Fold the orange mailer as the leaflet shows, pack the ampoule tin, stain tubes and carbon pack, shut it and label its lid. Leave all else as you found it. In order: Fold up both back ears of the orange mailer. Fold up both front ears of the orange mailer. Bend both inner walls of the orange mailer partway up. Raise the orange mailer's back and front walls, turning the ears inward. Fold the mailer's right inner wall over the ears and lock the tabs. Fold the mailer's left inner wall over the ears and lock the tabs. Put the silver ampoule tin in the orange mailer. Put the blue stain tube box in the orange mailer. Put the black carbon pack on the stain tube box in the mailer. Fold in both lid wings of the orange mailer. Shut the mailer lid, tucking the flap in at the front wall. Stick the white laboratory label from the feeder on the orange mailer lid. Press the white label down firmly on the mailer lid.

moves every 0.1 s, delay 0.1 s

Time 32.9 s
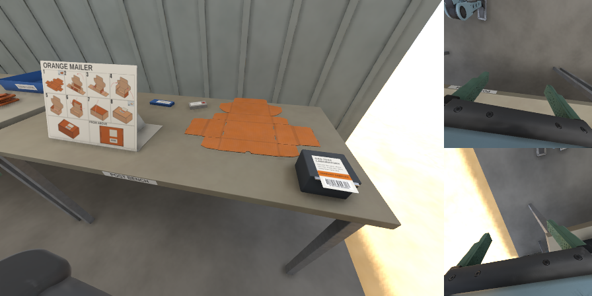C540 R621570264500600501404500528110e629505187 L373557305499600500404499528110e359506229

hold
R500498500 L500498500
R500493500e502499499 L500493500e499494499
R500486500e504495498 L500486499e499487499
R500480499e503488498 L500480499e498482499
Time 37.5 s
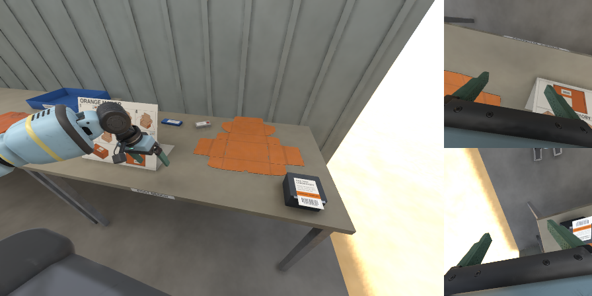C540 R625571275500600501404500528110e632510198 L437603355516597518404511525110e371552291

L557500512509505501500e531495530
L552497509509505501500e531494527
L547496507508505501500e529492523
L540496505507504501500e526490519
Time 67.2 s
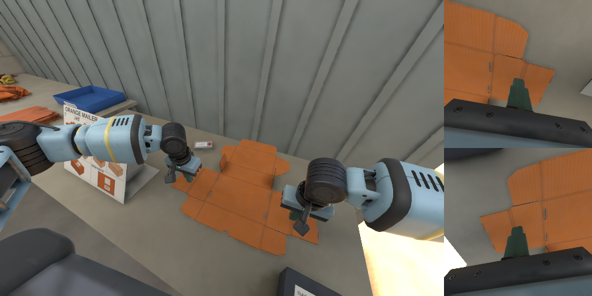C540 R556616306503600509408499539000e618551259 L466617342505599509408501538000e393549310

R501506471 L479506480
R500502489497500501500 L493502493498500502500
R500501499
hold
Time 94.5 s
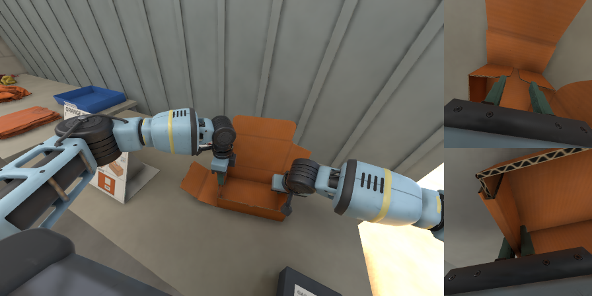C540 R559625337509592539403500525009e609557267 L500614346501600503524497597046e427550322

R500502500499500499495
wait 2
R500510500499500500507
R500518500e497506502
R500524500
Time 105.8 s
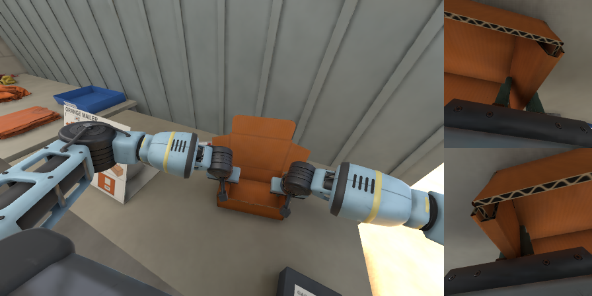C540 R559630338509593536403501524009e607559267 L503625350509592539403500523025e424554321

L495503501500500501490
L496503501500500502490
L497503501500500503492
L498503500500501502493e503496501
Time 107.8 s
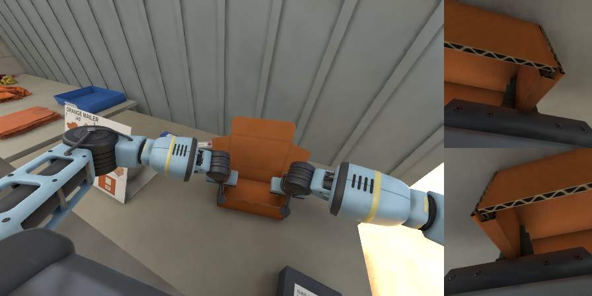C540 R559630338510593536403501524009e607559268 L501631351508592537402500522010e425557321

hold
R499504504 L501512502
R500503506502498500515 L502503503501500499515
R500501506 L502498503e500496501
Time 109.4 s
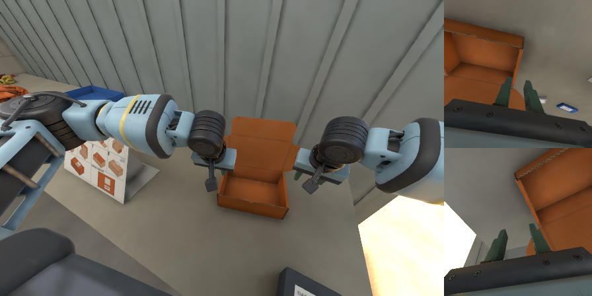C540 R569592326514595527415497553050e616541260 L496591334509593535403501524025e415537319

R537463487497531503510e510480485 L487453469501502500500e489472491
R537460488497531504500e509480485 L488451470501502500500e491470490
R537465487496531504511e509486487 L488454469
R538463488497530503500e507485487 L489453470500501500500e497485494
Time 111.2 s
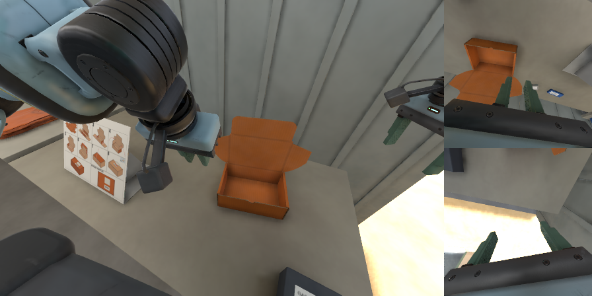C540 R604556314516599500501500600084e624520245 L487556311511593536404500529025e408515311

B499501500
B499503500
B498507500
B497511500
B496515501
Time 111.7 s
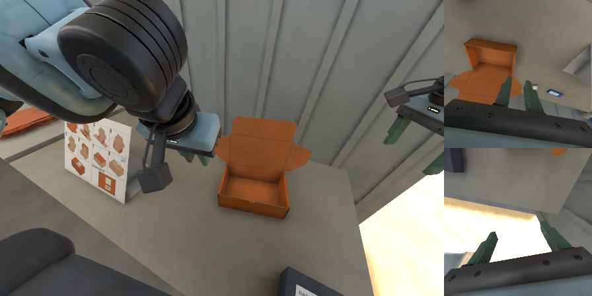C540 R603556314516599500501499600084e622520245 L487556311511593536404500529025e406515311

R499500500 B495519501
B494522501
B493524501
B492527501
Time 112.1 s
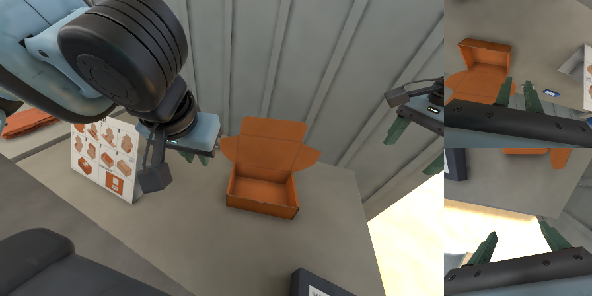C540 R604556314516599500501500600084e623520245 L487556311511593536404500529025e407515311

B492530501
B491533501
L499500501 B490534501
B490536501
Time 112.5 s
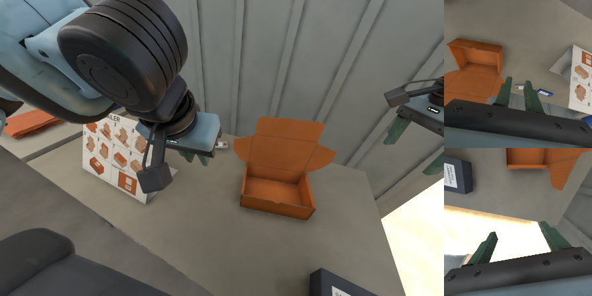C540 R604556314516599500501499600084e623520245 L487556311511593536404500529025e407515311

B490537502
B489538502
B489539502
B489540501
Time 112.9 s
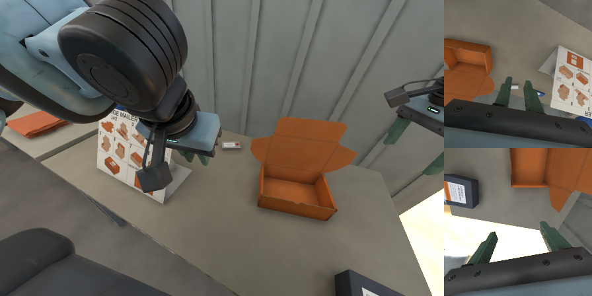C540 R604556314516599500501500600084e623520245 L487556311511593536404500529025e407515311

B489539501
B489538501
B490538502
B490537502
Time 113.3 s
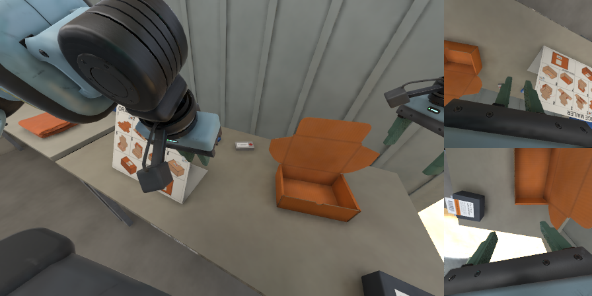C540 R604556314516599500501500600084e621520245 L487556311511593536404500529025e405515311

B490535501
B491533501
B491530501
B492528501
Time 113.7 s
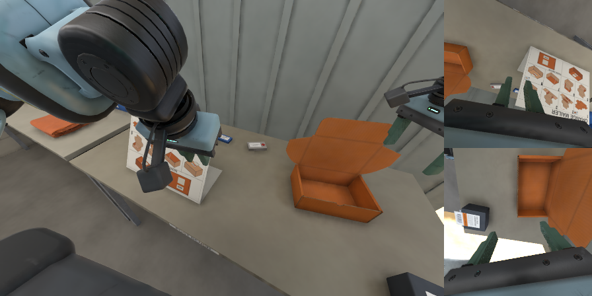C540 R604556314516599500501499600084e622520245 L487556311511593536404500529025e406515311

B493525501
B494523501
B495519501
B496516501
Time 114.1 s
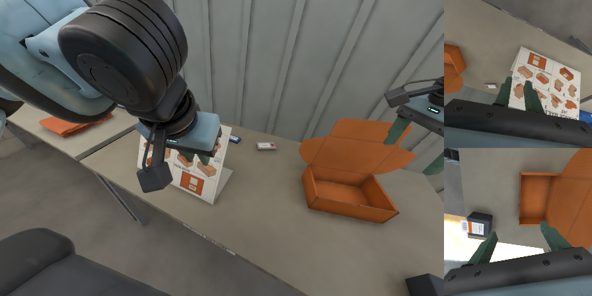C540 R604556314516599500501500600084e624520245 L487556311511593536404500529025e408515311

B496512501
B497508500
B499504500
B501502500
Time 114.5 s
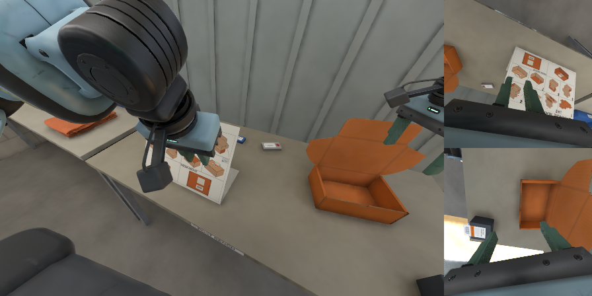C540 R604556314516599500501500600084e624520245 L487556311511593536404501529025e408515311

B504504500
B508508500
B513513501
B518517501
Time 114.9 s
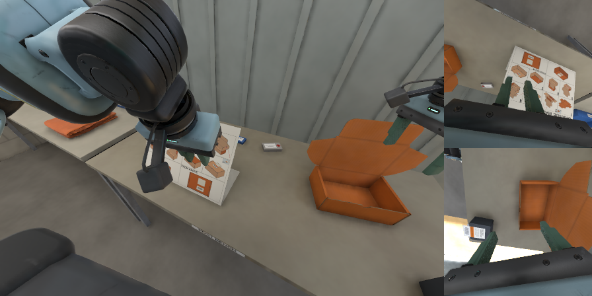C540 R604556314516599501501499600084e623520245 L487556311511593536404500529025e407515311

B522522501
B526525501
B530528502
B533531502
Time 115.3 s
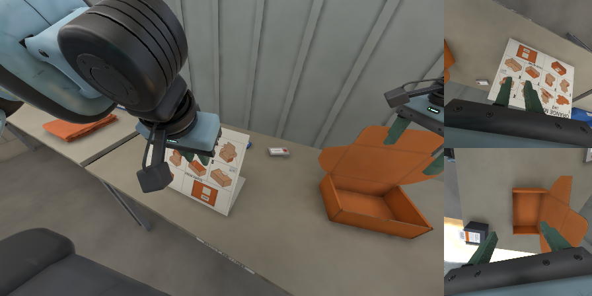C540 R604556314516599500501499600084e623520245 L487556311511593536404500529025e407515311

B535534502
B537536502
B539537502
B540538502
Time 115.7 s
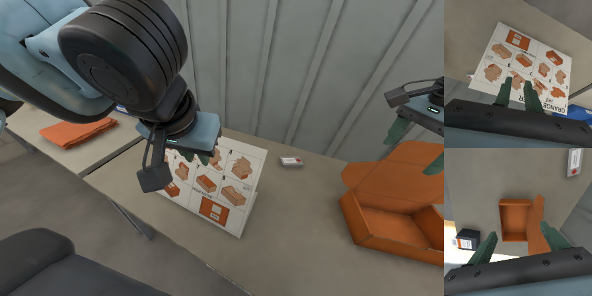C540 R604556314516599500501499600084e623520245 L487556311511593536404500529025e407515311

B540538502
B539538502
B539537502
B538536502
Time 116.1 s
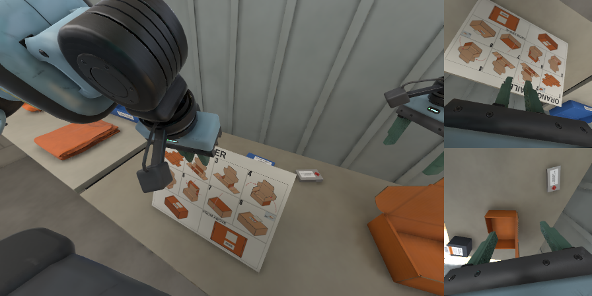C540 R604556314516599500501500600084e624520244 L487556311511593536404500529025e407515311

B536534502
B533532501
B530529501
B527525501
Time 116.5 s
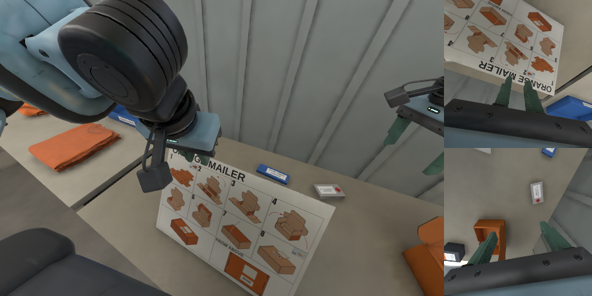C540 R604556313516599500501500600084e624520244 L487556311511593536404500529025e408515310

B523522501
B519518501
B515514501
B510510501
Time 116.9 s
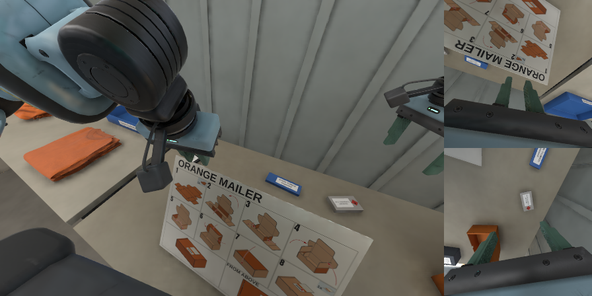C540 R604556313516599500501500600084e624520244 L487556311511593536404501529025e408515310

B505505500
hold
R501500498500500500500
hold
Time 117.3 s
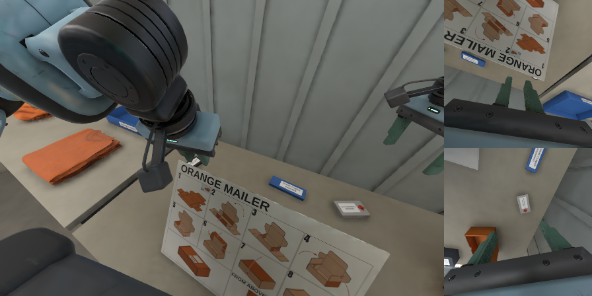C540 R604556314516599500501500600084e624520245 L487556311511593536404500529025e408515311

hold
R499500501
hold
hold
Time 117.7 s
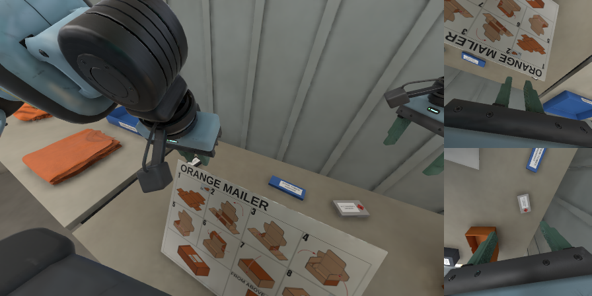C540 R604556313516599500501500600084e624520245 L487556311511593536404500529025e408515311

hold
R503527505
R506553510
R507566512e505528505
R507564512e503525505
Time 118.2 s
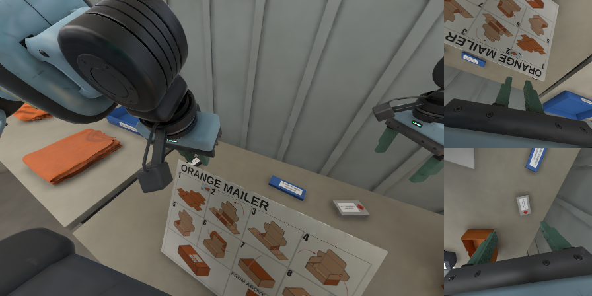C540 R605567316516599500501500600084e625525246 L487556311511593536404500529025e408515311

R506564511e501526506
R506563511e499527508
R506563512501500501500e497528510
R506559511e496526509
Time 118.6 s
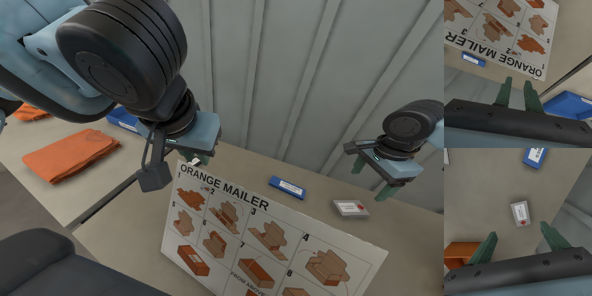C540 R608595321516599500501500600084e625536249 L487555311511593536404500529025e408515311

R504538506e497517506
Re499503501
R500500500
hold
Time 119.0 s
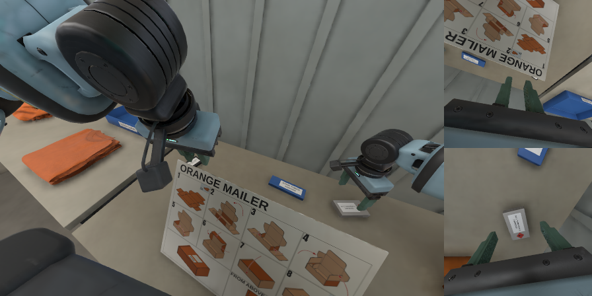C540 R609611324515599500501500600084e624543251 L487555311511593536404500529025e407515311

R502503500500500500497
R513515499
R523528497500499500497
R524534497
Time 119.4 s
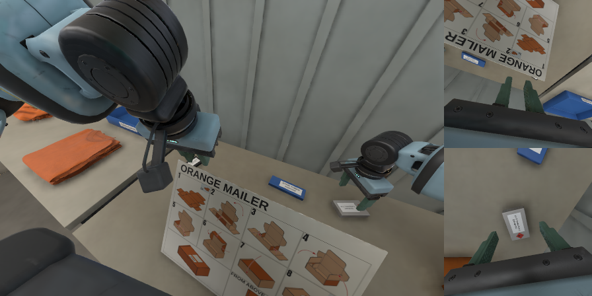C540 R613615323516599500501499600078e625546250 L487556311511593536404500529025e408515311

R519533498500499500497
R512529499500499500500
R506524500500499500497
R502514500
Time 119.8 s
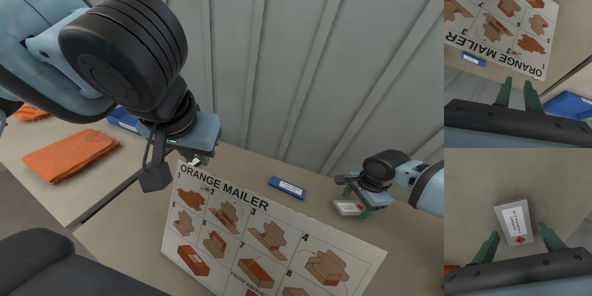C540 R620628322515599500500500600075e625552250 L487556311511593536404500529025e407515311

R501505500
hold
R500500500500500500497
hold
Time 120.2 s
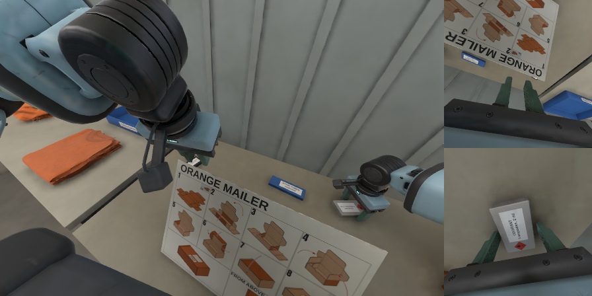C540 R621631323515599500499500600072e624554250 L487556311511593536404500529025e407515311

R499500500500500500497
hold
R500500500500500500497
hold
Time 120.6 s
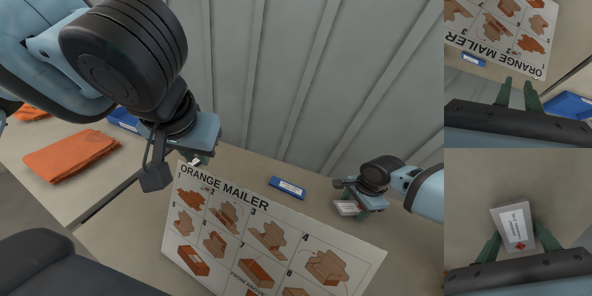C540 R621631322515599500499500600066e624554250 L487556311511593536404500529025e407515311

R500500500500500500497
hold
R500500500500500500497
hold
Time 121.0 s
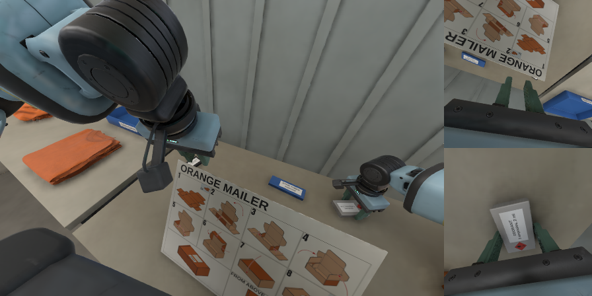C540 R621631322515599500499500600060e624554250 L487556311511593536404500529025e407515311

R500500500500500500497
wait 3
R500474498e505484495
R500448495501499499500e510472488
R501435487502496499500e515469478
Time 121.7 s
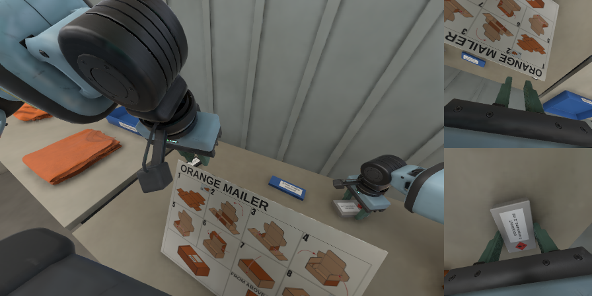C540 R620628322515599500499500600057e625551249 L487556311511593536404500529025e407515311

R501439478501493499500e516473472
R502443472501491499500e517477465
R502443469502491499500e516480462
R502444467502490499500e514483463
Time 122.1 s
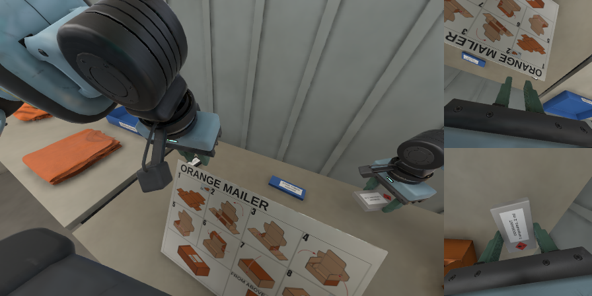C540 R621602314517598505490497599057e631539238 L487556311511593536404500529025e407515311

R501444468502490499500e510485465
R501445468501490499500e508486466
R502445467501490499500e506488468
R505451461501488499500e506493463
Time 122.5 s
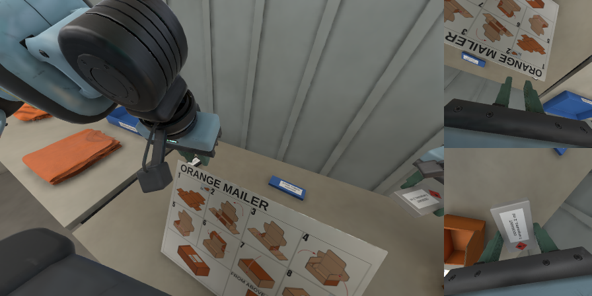C540 R621578300517598511475494597057e636533222 L487556311511593536404500529025e407515311

R507461454500486500500
R511479447498484501500
R515498442496483501500
R517514441495483501500
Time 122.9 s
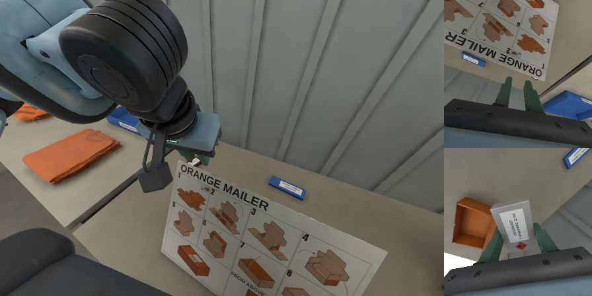C540 R624562281515598515456493590057e639533205 L487556311511593536404501529025e408515311

R517522442495483502500
R517525442495484502500
R517525442494484502500e484529446
R517525443494484502500e480525447
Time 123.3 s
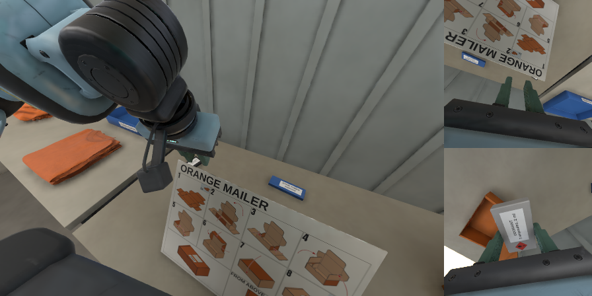C540 R631570256510599512436497577057e637545180 L487556311511593536404500529025e407515311

R518525445495483502500e475515447
R522527448495483501500e471499448 Le500498499
R528528454496483501500e472490455
R539529470498483500500e483494475
